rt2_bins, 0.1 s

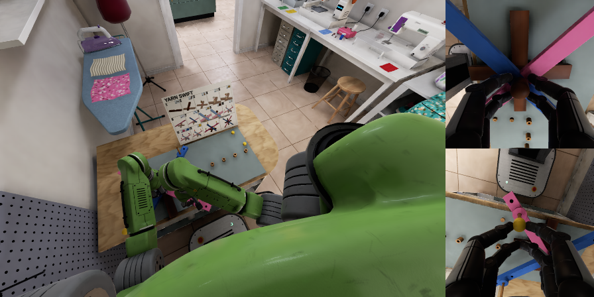R 282 24 180, 0 0 -100, -25 97 0, 16, tips 18 -16 146, 18 16 146, -18 5 146, -18 -6 145. L 407 160 106, 0 0 -100, 100 1 0, 24, tips 19 20 146, 18 -20 146, -18 -20 146, -18 20 146. Base. Camera 93 -28 820, 47 -21 -86, -42 -91 0

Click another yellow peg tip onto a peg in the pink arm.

0 129 128 128 128 128 128 255 128 128 128 128 128 128 128 128 128 128 128 128 128 128 128 128 128 128 205 128 128 128 128 128 128 128 128 128 128 128 128 128 128 128
